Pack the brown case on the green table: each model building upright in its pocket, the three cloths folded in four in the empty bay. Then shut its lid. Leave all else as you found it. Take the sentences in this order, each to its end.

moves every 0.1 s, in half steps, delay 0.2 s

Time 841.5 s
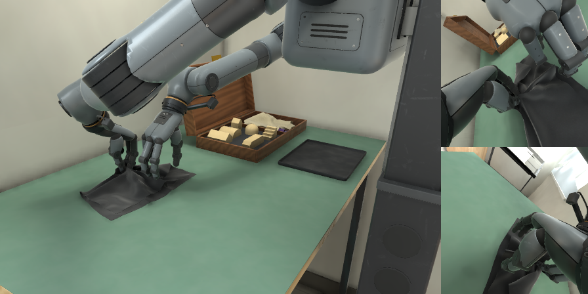C520 R466592462500600500446500416069t517504624i527589624m506590624r487540566e547519534 L436599476500600500446501416000t517458622i524443624m506446623r486457557e464525385

hold
hold
R499504497501500503500
R495510496
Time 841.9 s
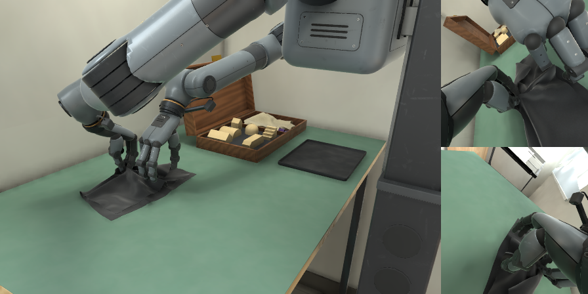C520 R465593460500600500446500416069t517504624i527589624m506590624r487540566e545520533 L436599476500600500446501416000t517458622i524443624m506446623r486457557e464525385

R493516492503498504500
R489520490502498505500
R491522491502500505500
R494524495503500504500
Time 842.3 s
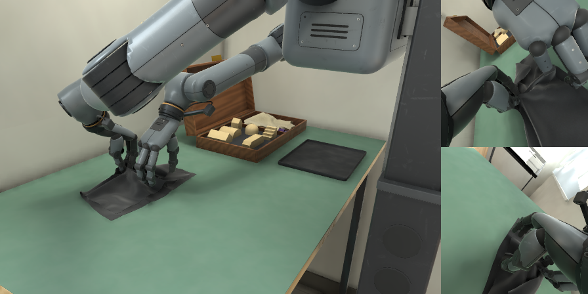C520 R464596459498600501447500415069t517504624i527589624m506590624r487540566e545521532 L436599476500600500446501416000t517458622i524443624m506446623r486457557e464525385

R497524496501500503500
R497524501
R498520499
R500514500
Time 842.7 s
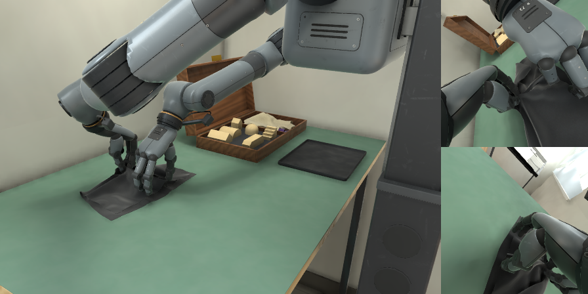C520 R462601458496600502447499415069t517504624i527589624m506590624r487540566e544524529 L436599476500600500446501416000t517458622i524443624m506446623r486457557e464525385

R500508500
hold
hold
hold
